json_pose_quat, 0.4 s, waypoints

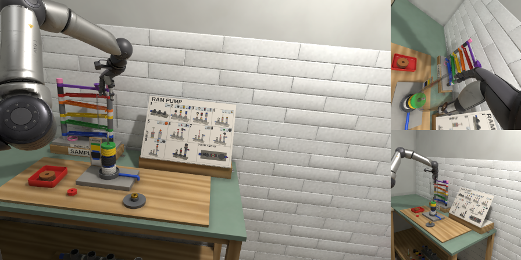R 470 -356 376, 0 0 -100, 95 32 0, 69, tips 12 0 105, 20 83 106, 5 81 105, -9 35 47. Base. Camera -521 -266 611, 85 -40 -34, -40 -91 9
{"arm": {"position": [0.470, -0.356, 0.376], "rotation": [0.001, -0.583, -0.813, 0.001], "gripper": 0.069, "thumb": [0.012, 0.000, 0.105], "index": [0.020, 0.083, 0.106], "middle": [0.005, 0.081, 0.105], "ring": [-0.009, 0.035, 0.047]}, "base": [0.000, 0.000, 0.000]}

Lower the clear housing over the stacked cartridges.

{"arm": {"position": [0.470, -0.356, 0.377], "gripper": 0.054, "thumb": [0.011, 0.015, 0.105], "index": [0.020, 0.077, 0.107], "middle": [0.006, 0.074, 0.105], "ring": [-0.009, 0.036, 0.046]}}
